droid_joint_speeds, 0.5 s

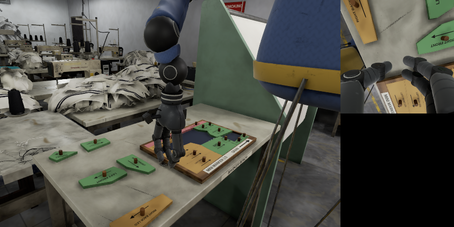R joints 85 4 -122 124 -65 -22 -132, 402 65 84, 0 0 -100, 93 -37 0, 20, tips 0 -22 177, 15 21 178, -15 20 178. Torso joints 903. Base. Camera 47 505 427, 59 -73 -33, -76 -64 5

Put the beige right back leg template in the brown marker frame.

[-0.05, -0.41, 0.08, -0.22, -0.07, 0.10, -0.05, 0.87, 0.000, 0.000, 0.000, 0.000, 0.000, 0.000, 0.000, 0.000, 0.000, -0.002, 0.000, 0.000, 0.000]
